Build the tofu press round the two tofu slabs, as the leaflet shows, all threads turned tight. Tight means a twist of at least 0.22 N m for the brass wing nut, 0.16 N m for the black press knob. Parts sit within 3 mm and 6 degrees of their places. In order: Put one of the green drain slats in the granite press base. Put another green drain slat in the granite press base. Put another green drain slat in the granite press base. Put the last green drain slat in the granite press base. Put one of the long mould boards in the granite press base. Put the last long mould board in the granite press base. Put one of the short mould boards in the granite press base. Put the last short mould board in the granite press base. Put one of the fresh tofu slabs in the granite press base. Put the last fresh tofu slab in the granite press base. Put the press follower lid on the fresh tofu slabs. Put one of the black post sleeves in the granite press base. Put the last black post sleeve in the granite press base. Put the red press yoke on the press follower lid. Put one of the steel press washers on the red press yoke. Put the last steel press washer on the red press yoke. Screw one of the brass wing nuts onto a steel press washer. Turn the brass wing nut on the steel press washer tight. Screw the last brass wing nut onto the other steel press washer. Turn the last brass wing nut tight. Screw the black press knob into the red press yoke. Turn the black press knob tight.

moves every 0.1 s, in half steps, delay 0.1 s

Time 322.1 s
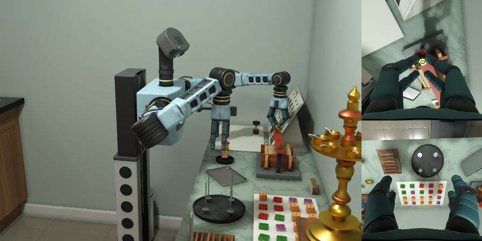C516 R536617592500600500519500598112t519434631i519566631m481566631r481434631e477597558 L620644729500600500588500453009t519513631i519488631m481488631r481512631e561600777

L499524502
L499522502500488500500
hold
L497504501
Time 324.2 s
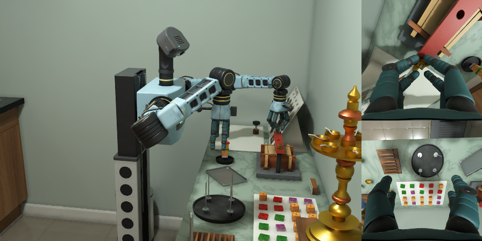C516 R536617592500600500519500598112t519434631i519566631m481566631r481434631e477596558 L620648729500600500406500467007t518511631i519488631m481488631r481512631e561603777

L497496501500630500500t500502500
L497484501499550502500t500503500
L499470502500458500500
L499472502500388500500
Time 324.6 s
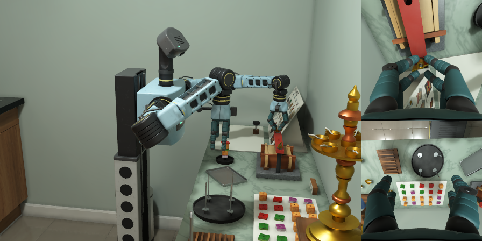C516 R536617592500600500519500598112t519434631i519566631m481566631r481434631e477596558 L620648729500600500407500537009t519513631i519488631m481488631r481512631e561602777

L499482502500360500500t500499500e498488499
L497494501500352500500
L497498501500352500500
L497500501500352500500
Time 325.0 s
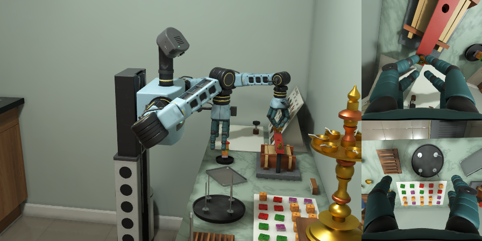C516 R536617592500600500519500598112t519434631i519566631m481566631r481434631e477596558 L620644729500600500406500466009t519513631i519488631m481488631r481512631e561600777

L497498501501352498500
L499498502501352498500
L497498501501352498500
L497500501500352500500
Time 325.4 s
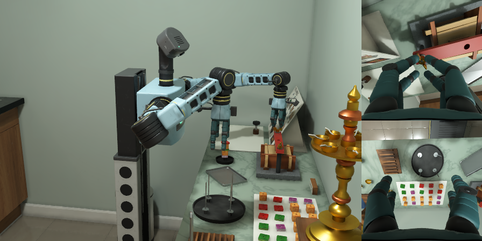C516 R536617592500600500519500598112t519434631i519566631m481566631r481434631e477596558 L620644729500600500466500406009t519513631i519488631m481488631r481512631e561600777

L497500501500352500500
L499500502500352500500e502494497
L499500502500352500500
L497498501500352500500
